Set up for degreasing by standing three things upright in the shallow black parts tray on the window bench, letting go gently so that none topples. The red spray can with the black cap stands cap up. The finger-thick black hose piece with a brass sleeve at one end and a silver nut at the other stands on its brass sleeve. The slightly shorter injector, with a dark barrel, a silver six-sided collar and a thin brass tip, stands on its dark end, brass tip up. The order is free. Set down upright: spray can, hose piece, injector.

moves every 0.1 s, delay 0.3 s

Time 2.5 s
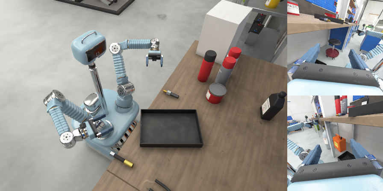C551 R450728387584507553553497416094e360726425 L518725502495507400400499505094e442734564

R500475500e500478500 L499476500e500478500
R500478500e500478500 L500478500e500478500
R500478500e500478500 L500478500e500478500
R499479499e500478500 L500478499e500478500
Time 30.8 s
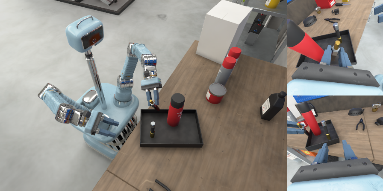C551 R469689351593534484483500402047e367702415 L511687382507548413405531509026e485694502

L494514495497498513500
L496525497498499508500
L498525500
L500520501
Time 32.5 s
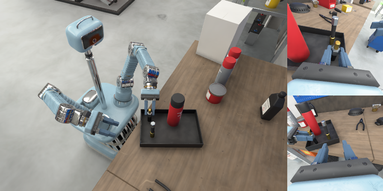C551 R469689351593534484483500402047e367702415 L507700377497541409400500504026e486694505

L499498501
hold
hold
hold
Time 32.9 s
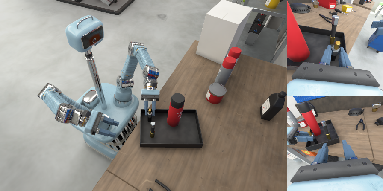C551 R469689351593534484483500402047e367702415 L507700377497541409400501504026e486694505

hold
hold
L499498501500500500530
hold
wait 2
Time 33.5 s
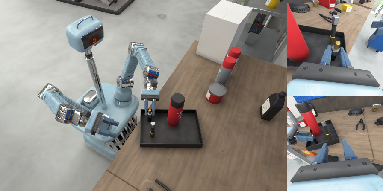C551 R469689351593534484483500402047e367702415 L507700377497541409400500504033e486694505

L500498504
L500493514
L500487526
L501481538
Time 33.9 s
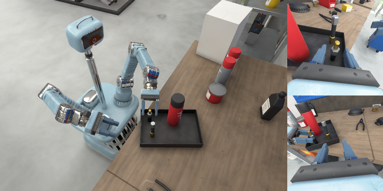C551 R469689351593534484483500402047e367702415 L507700378497542409400500504056e486694505

L502479544
L502479546
L501479544
L501482537
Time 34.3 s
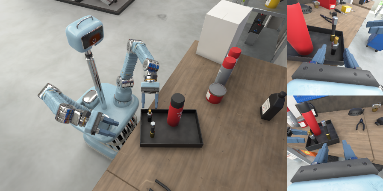C551 R469689351593534484483500401047e367702415 L508694390497541409400500504056e483693515

L501487528
L500493515
hold
hold
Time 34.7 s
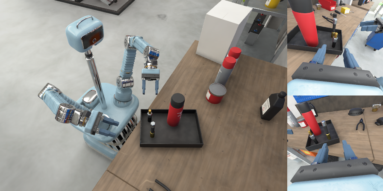C551 R469689351593534484483500401047e367702415 L508687405497541409400500504056e478694525

hold
hold
hold
hold
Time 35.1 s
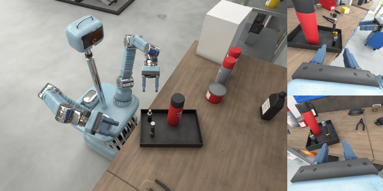C551 R469689351593534484483500402047e367702415 L508687406497541409400500504056e478694526

hold
hold
hold
hold
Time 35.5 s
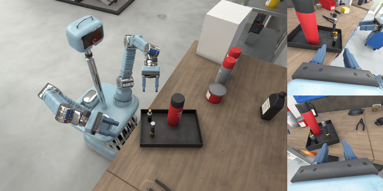C551 R469689351593534484483500402047e367702415 L508687406497541409400500504056e478694526

hold
hold
hold
hold
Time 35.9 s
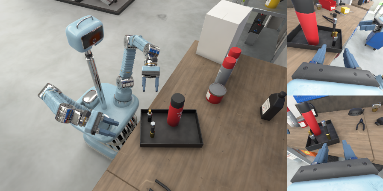C551 R469689351593534484483500402047e367702415 L508687406497541409400500504056e478694526

done
